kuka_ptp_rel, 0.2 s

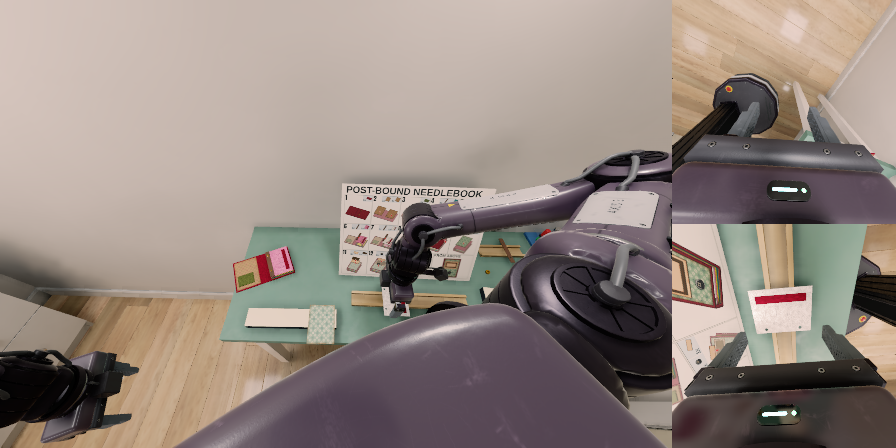R joints 82 83 -117 135 -63 -25 76, 255 -289 864, 0 0 -100, -86 50 0, 108. L joints 107 82 -126 127 -73 -9 34, 330 329 919, 0 0 -100, 99 -15 0, 70. Torso joints 780. Base. Head -29 52. Camera 119 -36 1485, 54 -30 -79, -48 -88 0

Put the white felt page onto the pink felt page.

R: PTP_REL {A1 0.00, A2 0.17, A3 -0.04, A4 0.13, A5 0.04, A6 -0.10, A7 -0.08}
L: PTP_REL {A1 0.04, A2 0.16, A3 0.01, A4 0.18, A5 -0.07, A6 -0.09, A7 0.03}
